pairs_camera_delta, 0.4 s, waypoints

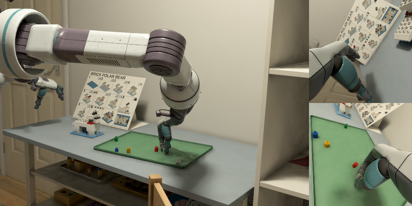R 46 195 1738, -2 98 20, -32 -20 93, 5, tips 22 40 153, 24 76 155, 8 54 93. L -551 -8 2091, -13 76 63, -76 34 -56, 119, tips 22 14 152, 30 -130 154, 6 -130 154. Camera 567, 3 -98 -20

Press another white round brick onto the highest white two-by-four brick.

R: grip=-5 thumb thumb_x=+1 thumb_y=+7 thumb_z=-2 index index_x=+2 index_y=-8 index_z=-2 middle middle_x=+1 middle_y=+0 middle_z=-2 | L: position x=+0 y=+0 z=+0
